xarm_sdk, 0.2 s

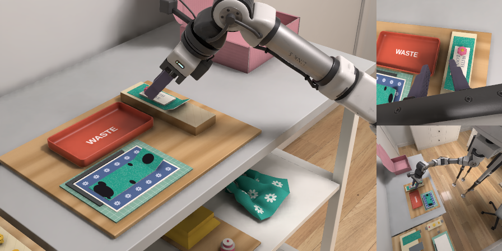R 888 -123 82, 61 12 -78, 20 -98 0, 36. Camera 354 683 617, 42 -73 -54, -86 -50 0
arm.set_servo_cartesian([887.8, -123.3, 82.0, 179.6, -38.5, 11.8])
arm.set_gripper_position(278)

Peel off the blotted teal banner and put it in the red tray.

arm.set_servo_cartesian([869.0, -87.7, 80.6, 180.0, -38.6, 31.8])
arm.set_gripper_position(478)
